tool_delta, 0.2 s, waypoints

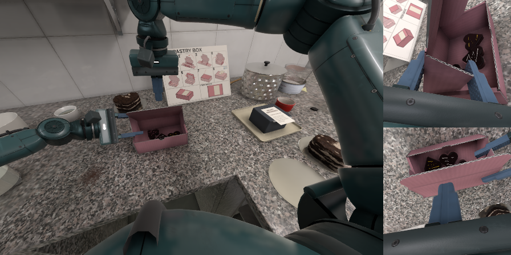R -101 191 355, -9 99 5, -96 -8 -27, 0. L -199 308 359, 76 34 55, 18 71 -69, 54. Base. Head -15 42. Camera 412, 0 67 74, 100 0 0

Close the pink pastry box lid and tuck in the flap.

R506530521509509502501 L500500500500500500497 B500500500 E499500
